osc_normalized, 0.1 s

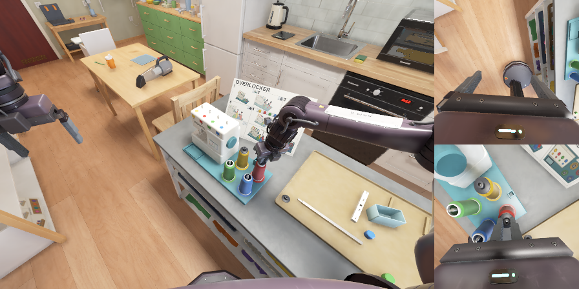R 538 -236 156, 21 4 -98, 16 -99 0, 15. L 466 384 396, -4 0 -100, 29 -96 -1, 110. Base. Head -6 48. Camera 134 -7 729, 66 -6 -75, -10 -100 0

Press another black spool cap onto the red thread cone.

[0.001, -0.004, -0.001, 0.000, 0.000, 0.000, 1.00, 0.000, 0.000, 0.000, 0.000, 0.000, 0.000, -1.00, 0.000, 0.000, 0.000, 0.000, 0.000]
